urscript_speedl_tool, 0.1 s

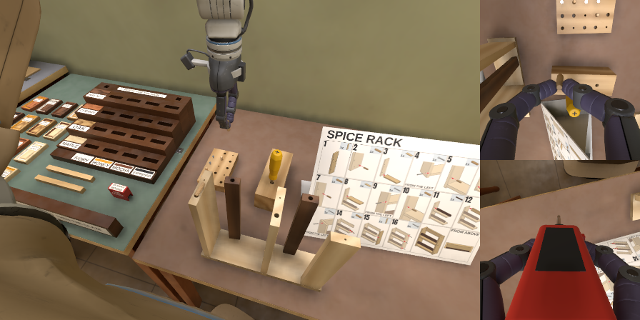R 384 323 51, 0 100 0, -86 0 52, 34, tips 0 -27 145, 0 24 146. L -26 324 410, 0 100 2, 28 -2 96, 3, tips 0 10 146, 0 -10 146. Base. Camera 617, 0 74 67, 100 0 0

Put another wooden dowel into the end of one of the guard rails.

speedl(in_tool([0.000, 0.000, 0.000, 0.00, 0.00, 0.00]), a=5) # right
rq_move(216) # right
set_thumb([0.000, 0.000, 0.000]) # right
set_index([0.000, 0.000, 0.000]) # right
speedl(in_tool([-0.091, -0.238, -0.020, 0.00, 0.00, 0.00]), a=5) # left
rq_move(255) # left
set_thumb([0.000, 0.000, 0.000]) # left
set_index([0.000, 0.000, 0.000]) # left
set_base([0.000, 0.000, 0.00])
